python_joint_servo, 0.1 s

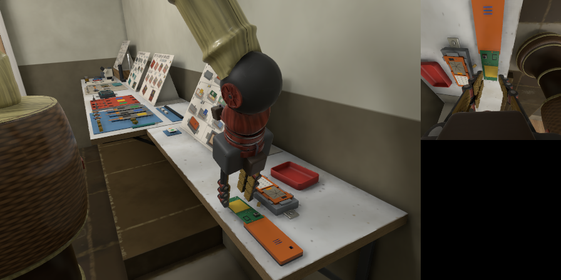R joints 58 38 33 79 32 47 14, 412 -413 800, 22 38 -90, -97 18 -16, 40. Torso joints 249. Base. Camera 90 -770 1112, 55 75 -36, 79 -61 -6
arm.servo_j([1.018, 0.663, 0.571, 1.387, 0.556, 0.820, 0.251])
arm.gripper.move(0.040)
torso.move(0.249)
base.move(0.000, 0.000, 0.000)

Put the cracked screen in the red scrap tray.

arm.servo_j([1.009, 0.658, 0.550, 1.378, 0.547, 0.854, 0.284])
